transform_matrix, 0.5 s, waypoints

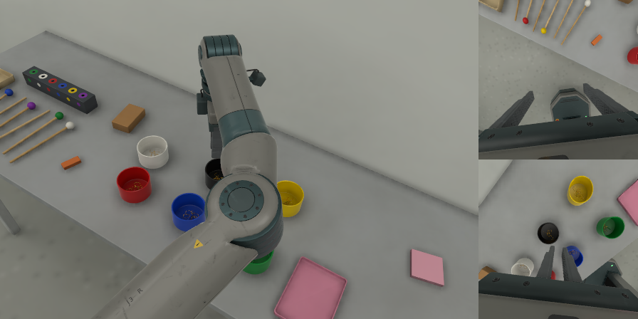R 675 -533 982, 0 0 -100, -100 -6 0, 20. L 644 80 1038, 0 0 -100, 0 -100 0, 128. Camera 54 -502 1630, 67 -10 -74, -7 -100 7
right matrix: 0.059 -0.998 0.004 0.675 -0.998 -0.059 0.003 -0.533 -0.003 -0.004 -1.000 0.982; gripper: 0.020
left matrix: 1.000 0.000 -0.002 0.644 0.000 -1.000 0.002 0.080 -0.002 -0.002 -1.000 1.038; gripper: 0.128

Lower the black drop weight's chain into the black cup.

done
